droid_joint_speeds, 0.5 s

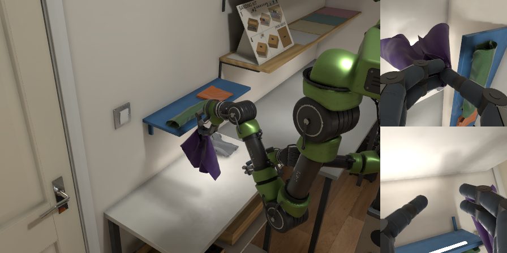R joints -36 -27 120 -56 -63 -37, 448 -81 160, 77 37 -53, -37 92 11, 40, tips 0 -29 146, 12 28 146, -12 28 146. L joints -17 4 137 -12 -66 -166, 563 100 384, 57 -12 -81, 82 -1 58, 0, tips 0 6 143, 12 -8 145, -12 -8 145. Torso joints 715. Camera -189 1071 1093, 55 -67 -50, -76 -64 1

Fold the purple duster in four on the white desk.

[0.00, 0.00, 0.00, 0.00, 0.00, 0.00, 0.68, 0.000, 0.000, 0.000, 0.000, 0.000, 0.000, 0.000, 0.000, 0.000, 0.00, 0.00, 0.00, 0.00, 0.00, 0.00, 1.00, 0.000, 0.000, 0.000, 0.000, 0.000, 0.000, 0.000, 0.000, 0.000, 0.000]
